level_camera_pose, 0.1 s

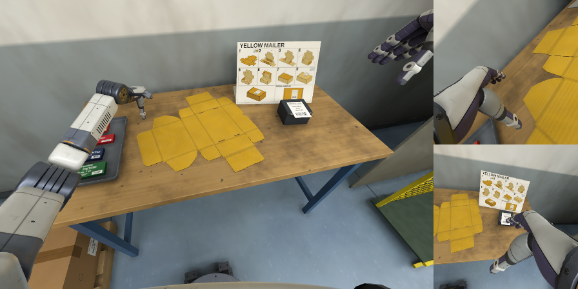R 351 161 358, -41 91 4, 19 4 98, 96, tips 15 -12 123, 21 106 124, 4 106 125, -13 107 122, -28 104 102. L -318 481 652, 1 97 24, -4 24 -97, 96, tips 15 12 123, 21 -106 124, 4 -106 125, -13 -107 122, -28 -104 102. Base. Head -2 49. Camera 581, 0 75 66, 100 0 0
R588540339459591504519504598096t500500500i500500500m500500500r500500500l500500500 L421620413501597524496524403096t500500500i500500500m500500500r500500500l500500500 B500500500 E500500

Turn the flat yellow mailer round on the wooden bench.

R585541343434575509532516593096
